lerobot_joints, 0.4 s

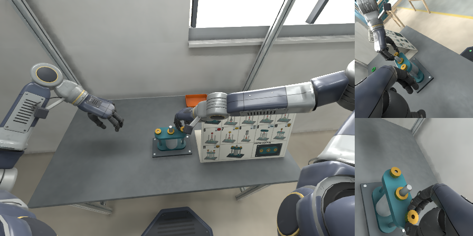R joints 39 104 -112 110 70 -34 43, 456 -64 152, -1 -1 -100, 74 67 -1, 20, tips 14 30 124, 24 65 125, 6 65 125, -10 42 56, -22 42 51. L joints 54 70 -62 84 102 -103 -68, 448 229 215, 0 0 -100, 17 99 0, 40, tips 15 -20 124, 23 -74 126, 6 -74 125, -10 -40 66, -21 -39 60. Torso joints 590. Base. Head -5 50. Camera 111 -6 647, 64 -6 -77, -9 -100 0
{"right_j1.pos": 39.1, "right_j2.pos": 103.9, "right_j3.pos": -111.8, "right_j4.pos": 110.3, "right_j5.pos": 69.6, "right_j6.pos": -34.2, "right_j7.pos": 42.9, "right_grip.pos": 21, "right_thumb_x.pos": 14.5, "right_thumb_y.pos": 29.9, "right_thumb_z.pos": 123.9, "right_index_x.pos": 23.5, "right_index_y.pos": 64.8, "right_index_z.pos": 125.3, "right_middle_x.pos": 6.0, "right_middle_y.pos": 64.8, "right_middle_z.pos": 125.3, "right_ring_x.pos": -10.3, "right_ring_y.pos": 42.0, "right_ring_z.pos": 56.1, "right_little_x.pos": -21.7, "right_little_y.pos": 41.6, "right_little_z.pos": 51.0, "left_j1.pos": 54.3, "left_j2.pos": 69.6, "left_j3.pos": -62.5, "left_j4.pos": 84.3, "left_j5.pos": 102.2, "left_j6.pos": -102.6, "left_j7.pos": -68.1, "left_grip.pos": 41, "left_thumb_x.pos": 15.3, "left_thumb_y.pos": -19.7, "left_thumb_z.pos": 124.4, "left_index_x.pos": 23.5, "left_index_y.pos": -74.3, "left_index_z.pos": 125.7, "left_middle_x.pos": 6.1, "left_middle_y.pos": -74.1, "left_middle_z.pos": 125.4, "left_ring_x.pos": -9.7, "left_ring_y.pos": -40.0, "left_ring_z.pos": 66.0, "left_little_x.pos": -21.4, "left_little_y.pos": -38.9, "left_little_z.pos": 59.6, "t1.pos": 590.1, "forward.pos": 0.0, "left.pos": 0.0, "turn_left.pos": 0.0, "pan.pos": -4.9, "tilt.pos": 49.9}

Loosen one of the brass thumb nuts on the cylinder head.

{"right_j1.pos": 43.6, "right_j2.pos": 93.4, "right_j3.pos": -103.4, "right_j4.pos": 101.6, "right_j5.pos": 99.1, "right_j6.pos": -40.0, "right_j7.pos": -14.1, "right_grip.pos": 5, "right_thumb_x.pos": 14.5, "right_thumb_y.pos": 41.9, "right_thumb_z.pos": 120.9, "right_index_x.pos": 22.5, "right_index_y.pos": 58.8, "right_index_z.pos": 123.3, "right_middle_x.pos": 6.0, "right_middle_y.pos": 58.8, "right_middle_z.pos": 123.3, "right_ring_x.pos": -10.6, "right_ring_y.pos": 42.3, "right_ring_z.pos": 55.9, "right_little_x.pos": -21.3, "right_little_y.pos": 41.7, "right_little_z.pos": 50.9, "left_j1.pos": 54.3, "left_j2.pos": 69.7, "left_j3.pos": -62.5, "left_j4.pos": 84.2, "left_j5.pos": 102.2, "left_j6.pos": -102.6, "left_j7.pos": -68.1, "left_grip.pos": 41, "left_thumb_x.pos": 15.4, "left_thumb_y.pos": -19.6, "left_thumb_z.pos": 124.4, "left_index_x.pos": 23.5, "left_index_y.pos": -74.5, "left_index_z.pos": 125.7, "left_middle_x.pos": 6.1, "left_middle_y.pos": -74.0, "left_middle_z.pos": 125.6, "left_ring_x.pos": -9.7, "left_ring_y.pos": -40.1, "left_ring_z.pos": 66.6, "left_little_x.pos": -21.1, "left_little_y.pos": -38.8, "left_little_z.pos": 59.0, "t1.pos": 590.2, "forward.pos": -0.1, "left.pos": 0.0, "turn_left.pos": 0.0, "pan.pos": -4.9, "tilt.pos": 49.9}
